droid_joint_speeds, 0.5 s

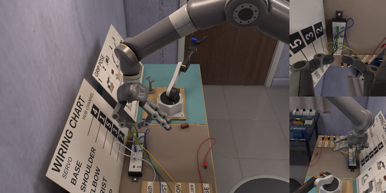R joints -19 56 -12 72 15 75 131, 674 243 130, -17 35 -92, -93 -35 4, 18, tips 0 -22 158, 30 125 157, 0 19 160, -30 125 157. Torso joints 872. Camera 321 830 888, 34 -66 -66, -91 -42 -5

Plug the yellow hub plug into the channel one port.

[0.02, 0.08, 0.00, -0.11, -0.02, 0.04, 0.00, 0.88, 0.000, 0.000, 0.000, 0.000, 0.000, 0.000, 0.000, 0.000, 0.000, 0.000, 0.000, 0.000, 0.000]
